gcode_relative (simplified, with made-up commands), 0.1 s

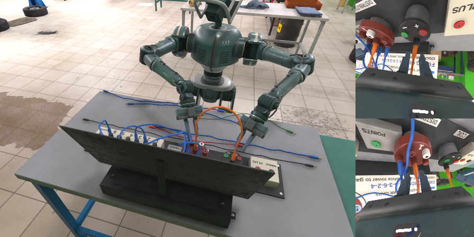R 651 6 148, 59 34 -73, -51 86 -1, 24. L 667 205 150, 61 -35 -71, 50 87 0, 24. Base. Camera 1279 110 779, -73 -20 -65, -27 96 1

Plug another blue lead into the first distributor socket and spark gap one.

T1 G91 G1 X-11.2 Y-11.2 Z9.8 A-0.4 B0.9 C0.5 S31.7
T2 G91 G1 X-15.0 Y5.0 Z9.9 A0.6 B0.8 C-0.7 S31.7
